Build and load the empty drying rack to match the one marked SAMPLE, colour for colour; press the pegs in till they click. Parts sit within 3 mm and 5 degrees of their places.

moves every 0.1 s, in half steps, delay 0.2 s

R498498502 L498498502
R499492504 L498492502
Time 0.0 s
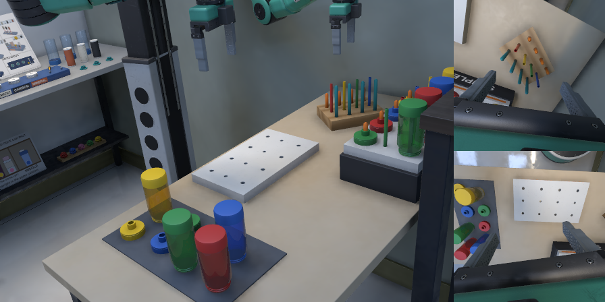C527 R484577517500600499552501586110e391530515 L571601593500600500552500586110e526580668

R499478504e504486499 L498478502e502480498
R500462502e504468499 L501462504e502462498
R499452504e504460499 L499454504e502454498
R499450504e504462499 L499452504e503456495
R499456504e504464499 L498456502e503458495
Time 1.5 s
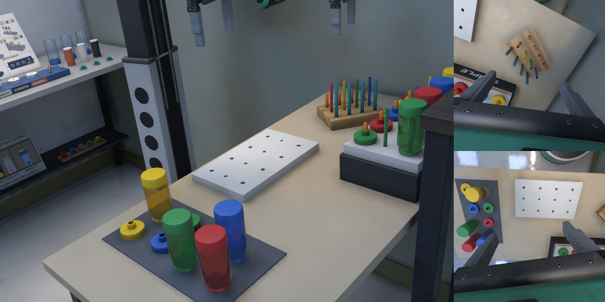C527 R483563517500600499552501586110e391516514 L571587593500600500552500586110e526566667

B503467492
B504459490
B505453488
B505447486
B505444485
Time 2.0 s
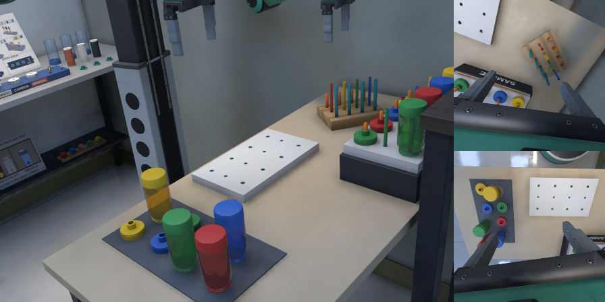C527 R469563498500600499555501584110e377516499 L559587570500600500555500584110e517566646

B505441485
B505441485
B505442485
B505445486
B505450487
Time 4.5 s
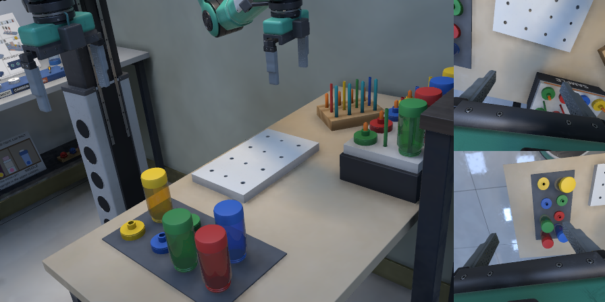C527 R426565446500600500563500578110e334516455 L522587508500600500563500578110e488566588

R528528527502502498500e523510491
R530534531504504497500e527510491
R534536536504504497500e529508490
R537540542504502497500e533508490
R539542545501502496500e536506487
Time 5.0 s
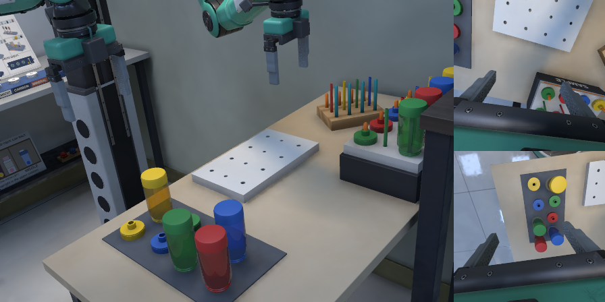C527 R434573453502600502565497576110e340518453 L522587508500600500563500578110e488566588

R538544550501504496500e540504486
R537546552e542500484
R533546553502502498500e546498485
R528546552e546496485
R522546551e548490483
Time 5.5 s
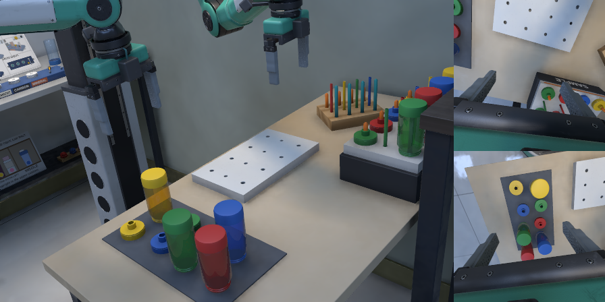C527 R444587466504600504567494574110e351519449 L522587508500600500563500578110e488566588

R515544548e548484483
R510540541500502500500e546484485
R503540536e544482487
R498538531498500502500e544480487
R492534524496500503500e542476488
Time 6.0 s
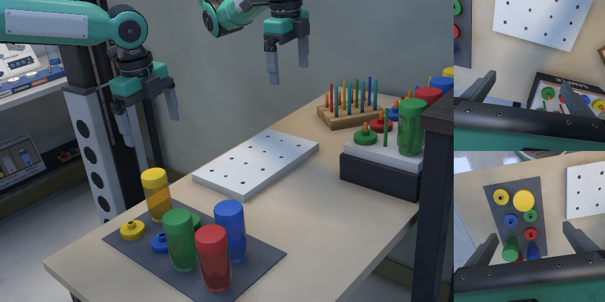C527 R448601478504600504568494573110e364515445 L522587508500600500563500578110e488566588

R487530519496502503500e537476489
R484526511496502503500e531476490
R483524507496500503500e531478492
R482520503496500503500e527478493
R484514501498502502500e521478494
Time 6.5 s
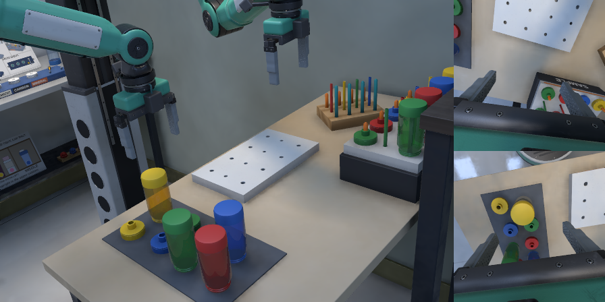C527 R445609481502600501568498573110e373508442 L522587508500600500563500578110e488566588

R488510500498502502500e518486497
R490506500e512490498
R492504502498500502500e510494498
Re508496498
hold
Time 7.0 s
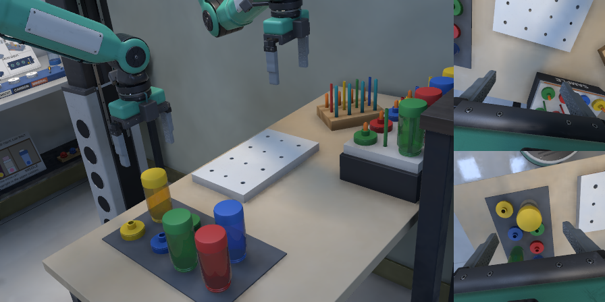C527 R442612481500600500569500572110e377505441 L522587508500600500563500578110e488566588

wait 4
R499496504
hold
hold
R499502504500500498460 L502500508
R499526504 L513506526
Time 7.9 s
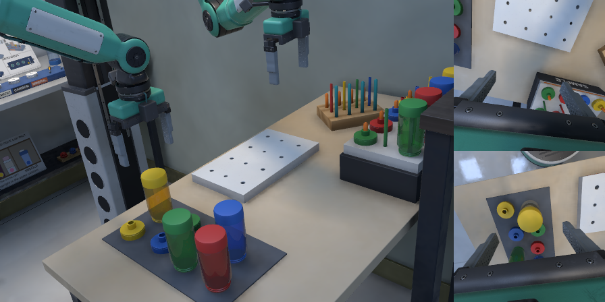C527 R442612481500600499569501572110e377504441 L522587508500600500563500578110e488566588

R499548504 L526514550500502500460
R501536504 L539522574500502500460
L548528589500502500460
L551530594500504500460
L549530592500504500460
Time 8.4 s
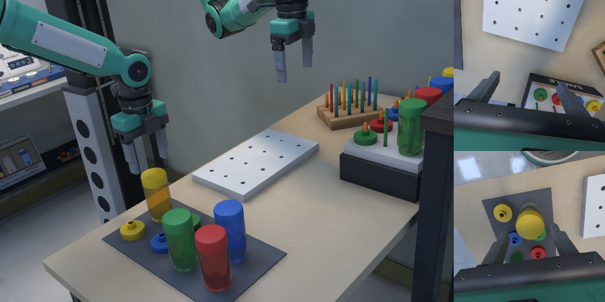C527 R442619481500600499569500572070e379509442 L531592523500600500564500577069e491571600

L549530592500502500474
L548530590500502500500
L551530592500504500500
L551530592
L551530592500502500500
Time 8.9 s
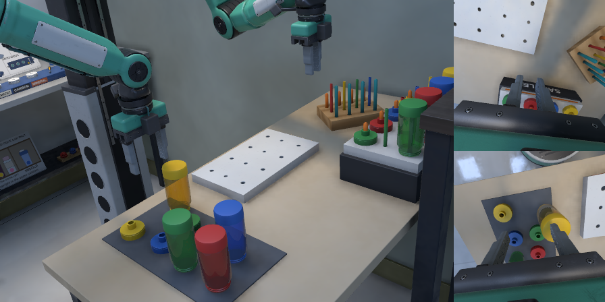C527 R442619481500600499569500572070e379508442 L543600545500600500566500575022e495575621

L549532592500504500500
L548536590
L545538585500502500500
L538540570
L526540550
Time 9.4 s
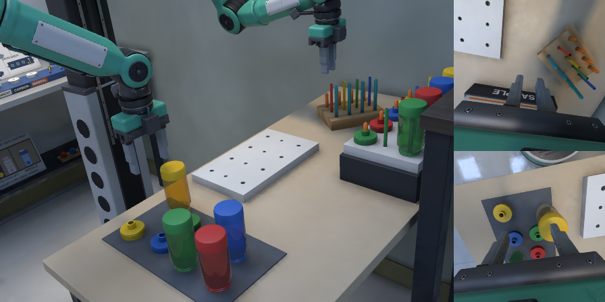C527 R442619481500600499569500572070e379508442 L557610570499600500568501573022e497575640

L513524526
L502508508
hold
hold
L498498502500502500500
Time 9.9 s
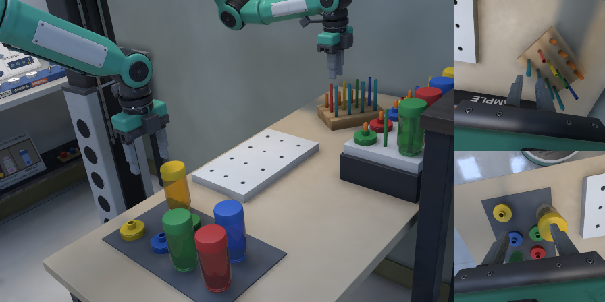C527 R442619481500600499569500572070e379508442 L562617579499600500569501573022e497575645

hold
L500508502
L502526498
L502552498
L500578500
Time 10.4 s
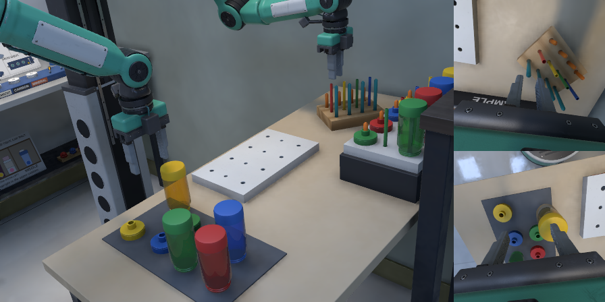C527 R442619481500600499569500572070e379508442 L562618579499600500569501572022e497575644

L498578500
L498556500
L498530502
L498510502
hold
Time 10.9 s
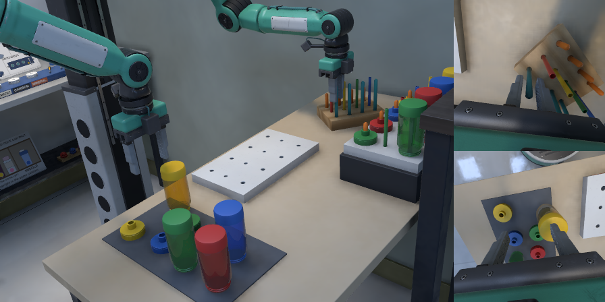C527 R442619481500600499569500572070e379508442 L562636579499600500569501572022e495576643

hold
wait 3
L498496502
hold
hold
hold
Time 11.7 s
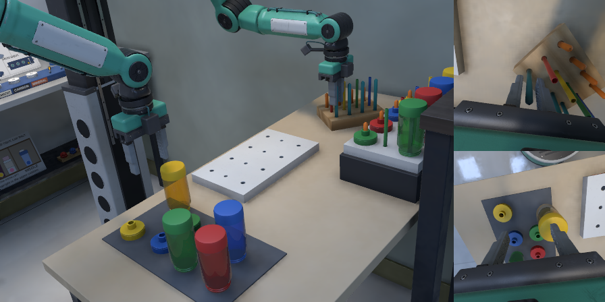C527 R442619481500600499569500572070e379508442 L562636579499600500569501572022e495576643

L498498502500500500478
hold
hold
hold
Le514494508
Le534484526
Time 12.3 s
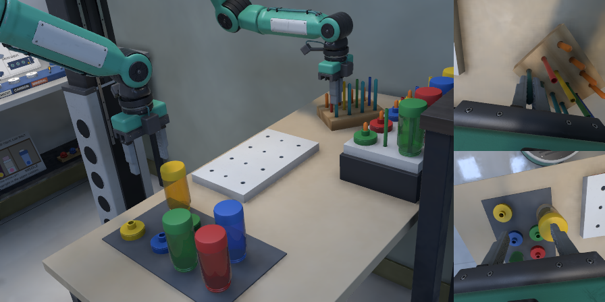C527 R442619481500600499569500572070e379508442 L562636579499600500569501572009e495576643

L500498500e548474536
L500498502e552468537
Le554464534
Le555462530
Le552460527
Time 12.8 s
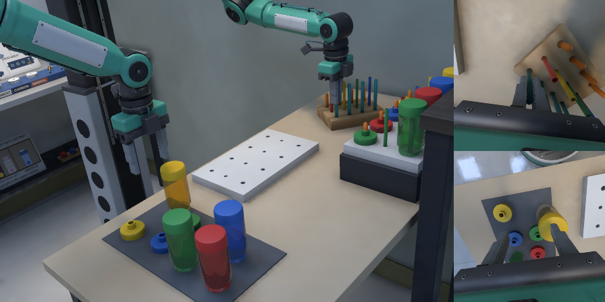C527 R442619481500600499569500572070e379508442 L562636579500600500569500572009e507569652

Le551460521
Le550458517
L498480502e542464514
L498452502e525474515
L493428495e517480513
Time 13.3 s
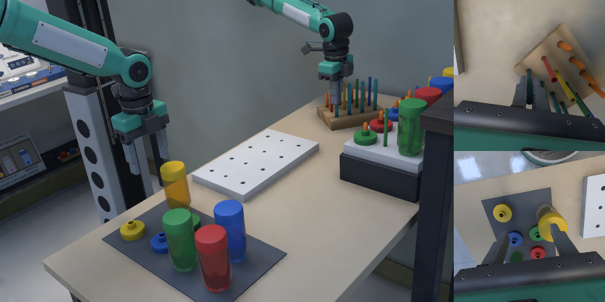C527 R442619481500600499569500572070e379509442 L562636579500600500569500572009e520558659

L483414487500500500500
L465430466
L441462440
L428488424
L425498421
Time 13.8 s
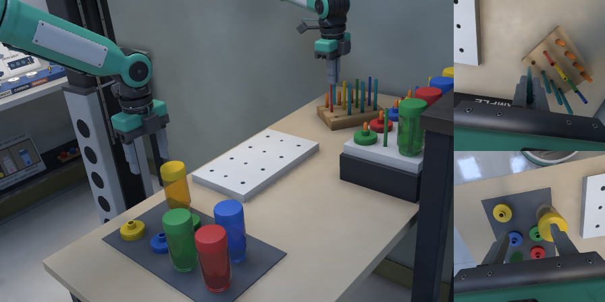C527 R442619482500600499569500572070e379508442 L557618573500600499569501572009e522556658

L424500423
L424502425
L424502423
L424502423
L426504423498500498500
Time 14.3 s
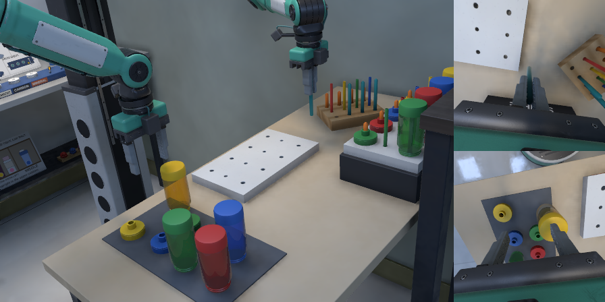C527 R442619481500600499569500572070e379508442 L536618551500600500569500572009e516564641

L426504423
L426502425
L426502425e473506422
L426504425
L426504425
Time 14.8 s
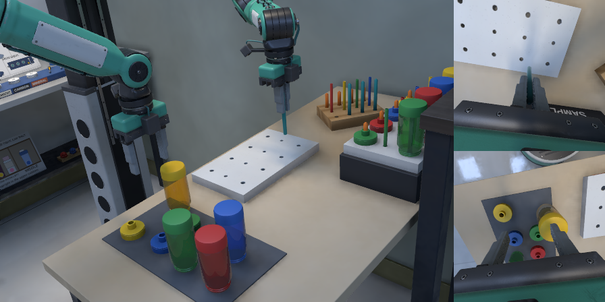C527 R442619481500600499569500572070e379508442 L515619529500600499569500572009e508568620

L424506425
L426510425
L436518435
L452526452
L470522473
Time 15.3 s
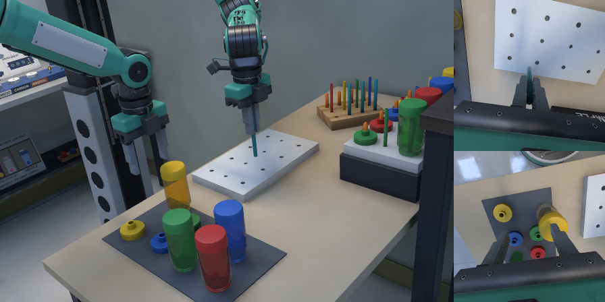C527 R442619481500600499569500572070e379508442 L495622507500600500569500572009e496568600

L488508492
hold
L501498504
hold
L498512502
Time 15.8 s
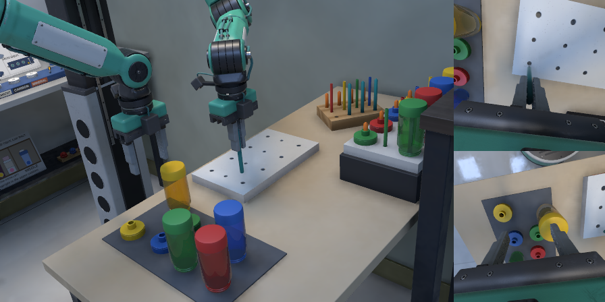C527 R442619481500600499569500572070e379509442 L490626502500600499569501572009e493568596

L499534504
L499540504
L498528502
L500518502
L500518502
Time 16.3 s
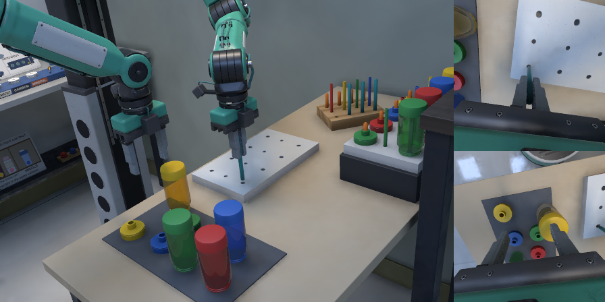C527 R442619481500600499569500572070e379508442 L489633502500600499569500572009e491569595

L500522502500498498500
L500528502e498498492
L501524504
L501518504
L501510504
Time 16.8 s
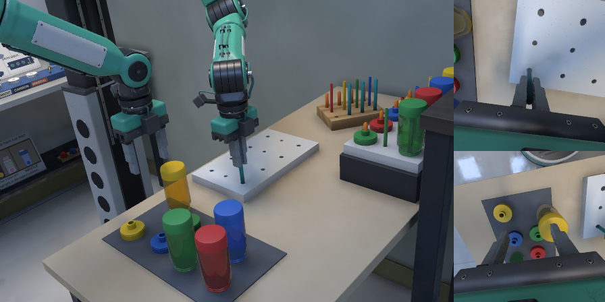C527 R442619481501600499569500572070e379509442 L489638502501600500569500573009e490568594

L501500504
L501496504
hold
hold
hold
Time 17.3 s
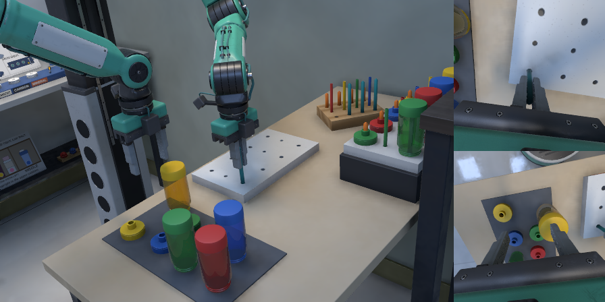C527 R442619481500600500569500572070e379509442 L489638502500600499569500573009e491569595

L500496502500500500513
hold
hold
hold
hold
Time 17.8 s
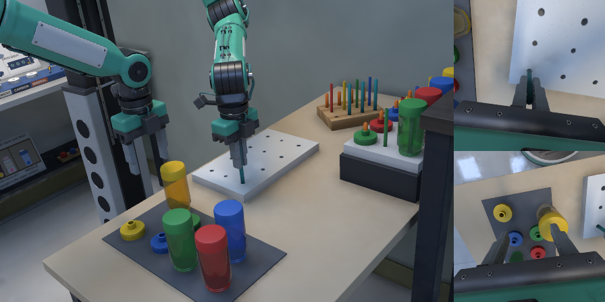C527 R442619481500600499569500572070e379509442 L489638502500600499569500573009e491569595

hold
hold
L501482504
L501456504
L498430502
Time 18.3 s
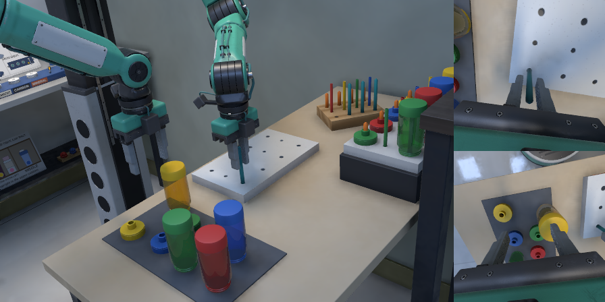C527 R442619481500600499569500572070e379509442 L489637502501600499569500573022e491569595

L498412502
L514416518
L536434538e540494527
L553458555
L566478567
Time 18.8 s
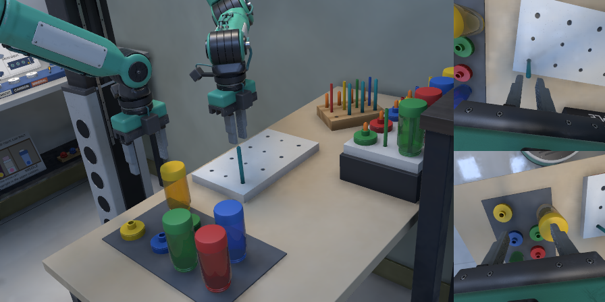C527 R442619481501600500569500572070e379509442 L492617504501600499569500573022e497568599

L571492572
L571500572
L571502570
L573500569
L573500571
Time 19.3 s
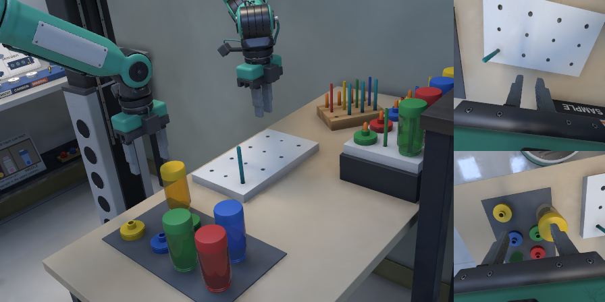C527 R442619481500600499569500572070e379509442 L510613522501600499569500573022e508568617

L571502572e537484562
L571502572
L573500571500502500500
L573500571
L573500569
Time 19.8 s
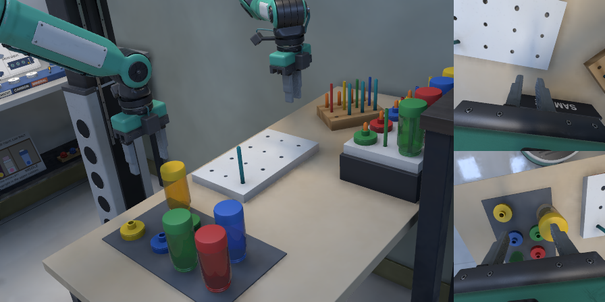C527 R442619481500600499569500572070e379509442 L531614541500600499569500572022e517564635

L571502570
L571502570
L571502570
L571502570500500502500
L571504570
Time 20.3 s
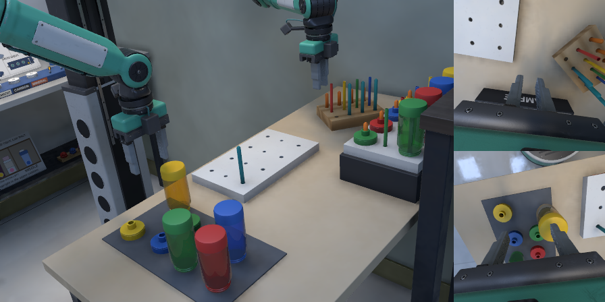C527 R442619481500600499569500572070e379509442 L551614560500600499569500572022e522558651

L571508570
L563516561
L546524546
L528520529
L511508512
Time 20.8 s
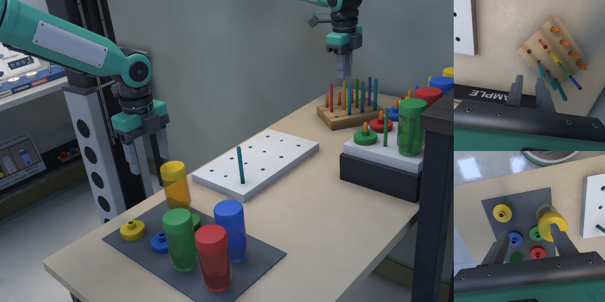C527 R442619481500600499569500572070e379509442 L570618578499600499569501572022e525553660

hold
hold
hold
hold
L496500501
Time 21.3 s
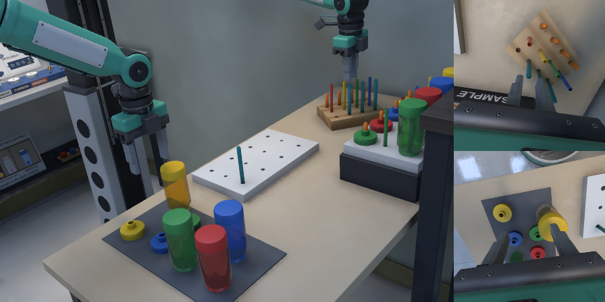C527 R442619481500600499569500572070e379509442 L573620580500600499569501572022e525553660

hold
hold
L498500500
L498514500
L498532500
L498554500
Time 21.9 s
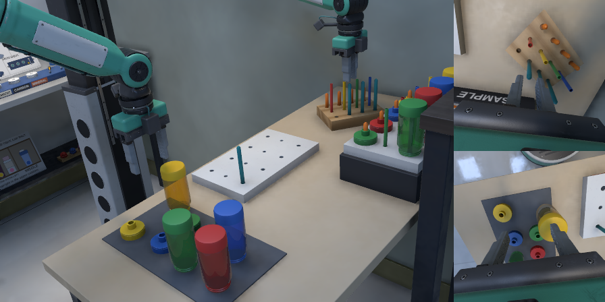C527 R442619481500600499569500572070e379509442 L572623580499600499569501572022e525554660

L498566500
L498556500
L498534502
L498514500
hold
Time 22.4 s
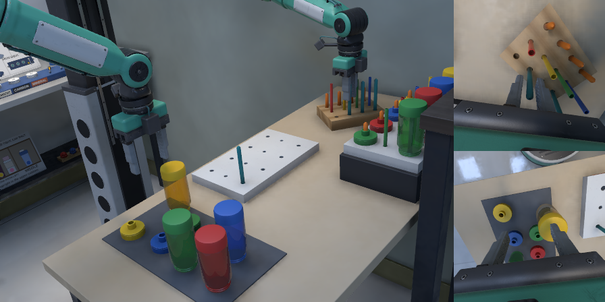C527 R442619481500600499569500572070e379509442 L572636580499600500569501572022e522557655

hold
hold
hold
L498498502500500500478
hold
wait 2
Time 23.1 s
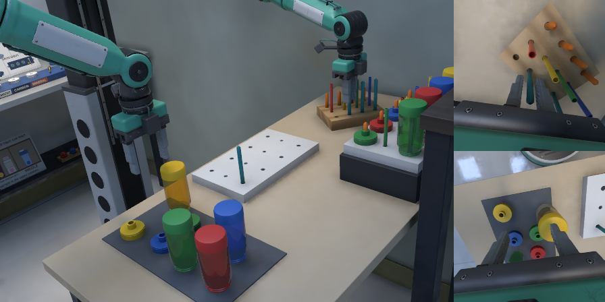C527 R442619481500600499569500572070e379509442 L572637580500600500569501572010e522558655

L498484500
L498458500
L496434499
L491418496e519476515
L475428478
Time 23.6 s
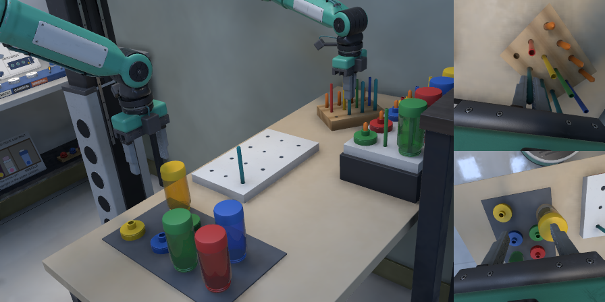C527 R442619481500600499569500572070e379509442 L572631580500600499569501572009e523556658

L448458455500500500500
L429484438
L426496433
L426502433
L426504435
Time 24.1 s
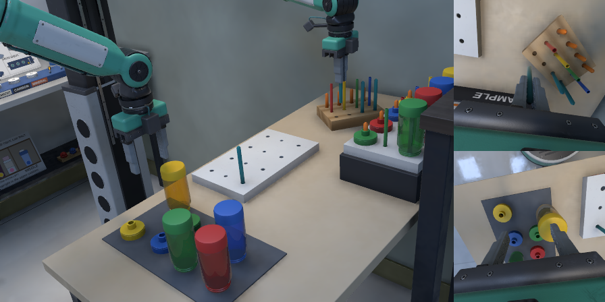C527 R442619481500600499569500572070e379508442 L560618569500600500569500572009e523557653

L426504435
L428506435
L428506435
L426506435
L429506436
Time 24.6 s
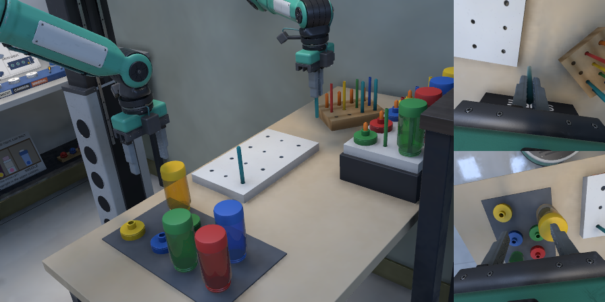C527 R442619481500600499569500572070e379508442 L540620550500600500569500572009e516564639

L429506436
L428506435e476512438
L426506435e475510436
L429510436
L429512436
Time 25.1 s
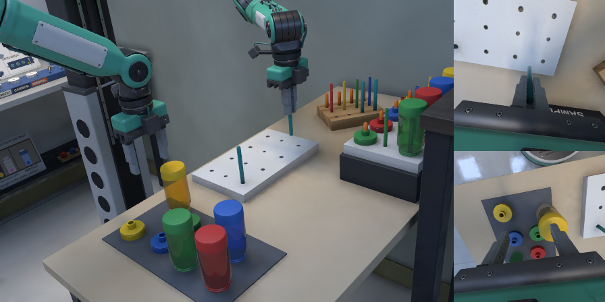C527 R442619481500600499569500572070e379509442 L520622531500600500569500572009e509568623

L436518445
L451528459
L471524475
L488510492
hold
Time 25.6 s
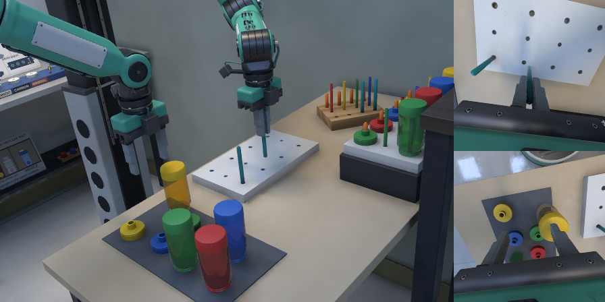C527 R442619481501600499569500572070e379509442 L503628516500600500569500572009e500570609

L499498504
hold
hold
hold
hold
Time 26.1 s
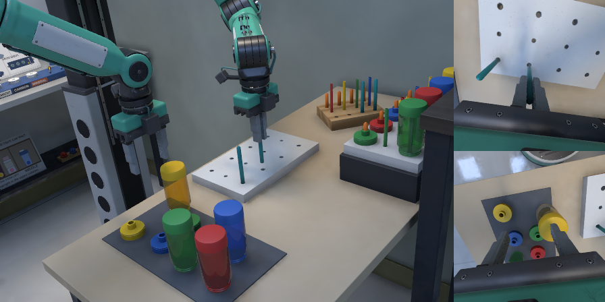C527 R442619481500600499569500572070e379509442 L503629516500600500569500572009e500570609

hold
L503510504
L502524502
L500524502
L500518502
